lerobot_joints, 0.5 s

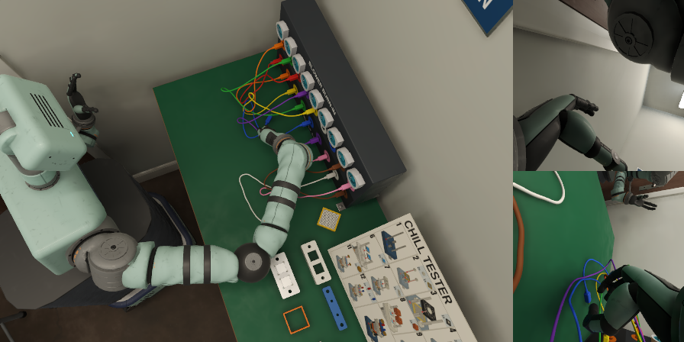R joints 80 57 -59 78 140 -62 -94, 648 -129 849, 56 31 -77, -48 88 1, 12, tips 14 22 90, 15 57 92, 5 37 62. L joints -29 23 -18 140 2 78 28, 253 229 983, 52 -50 69, -8 -84 -54, 81, tips 13 10 103, 18 -89 104, 3 -90 105. Torso joints 139. Base. Camera 332 -470 1875, 18 25 -95, 81 -59 0
{"right_j1.pos": 79.5, "right_j2.pos": 57.1, "right_j3.pos": -59.3, "right_j4.pos": 77.7, "right_j5.pos": 140.0, "right_j6.pos": -62.0, "right_j7.pos": -94.3, "right_grip.pos": 15, "right_thumb_x.pos": 14.1, "right_thumb_y.pos": 22.1, "right_thumb_z.pos": 90.3, "right_index_x.pos": 14.8, "right_index_y.pos": 57.1, "right_index_z.pos": 91.9, "right_middle_x.pos": 5.4, "right_middle_y.pos": 36.5, "right_middle_z.pos": 62.3, "left_j1.pos": -29.0, "left_j2.pos": 22.7, "left_j3.pos": -18.2, "left_j4.pos": 140.5, "left_j5.pos": 1.7, "left_j6.pos": 78.0, "left_j7.pos": 28.1, "left_grip.pos": 100, "left_thumb_x.pos": 12.8, "left_thumb_y.pos": 10.3, "left_thumb_z.pos": 103.3, "left_index_x.pos": 17.8, "left_index_y.pos": -89.1, "left_index_z.pos": 104.2, "left_middle_x.pos": 3.4, "left_middle_y.pos": -89.6, "left_middle_z.pos": 105.2, "t1.pos": 138.6, "forward.pos": 0.0, "left.pos": 0.0, "turn_left.pos": 0.0}

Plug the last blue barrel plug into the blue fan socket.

{"right_j1.pos": 80.8, "right_j2.pos": 54.8, "right_j3.pos": -61.7, "right_j4.pos": 75.8, "right_j5.pos": 139.8, "right_j6.pos": -60.0, "right_j7.pos": -95.5, "right_grip.pos": 15, "right_thumb_x.pos": 14.0, "right_thumb_y.pos": 22.2, "right_thumb_z.pos": 90.3, "right_index_x.pos": 14.8, "right_index_y.pos": 57.1, "right_index_z.pos": 91.9, "right_middle_x.pos": 5.4, "right_middle_y.pos": 36.3, "right_middle_z.pos": 61.9, "left_j1.pos": -29.0, "left_j2.pos": 22.8, "left_j3.pos": -18.2, "left_j4.pos": 140.7, "left_j5.pos": 1.8, "left_j6.pos": 77.8, "left_j7.pos": 28.1, "left_grip.pos": 100, "left_thumb_x.pos": 12.7, "left_thumb_y.pos": 10.3, "left_thumb_z.pos": 103.3, "left_index_x.pos": 17.8, "left_index_y.pos": -89.0, "left_index_z.pos": 104.3, "left_middle_x.pos": 3.4, "left_middle_y.pos": -89.5, "left_middle_z.pos": 105.3, "t1.pos": 137.7, "forward.pos": 0.0, "left.pos": 0.0, "turn_left.pos": 0.0}
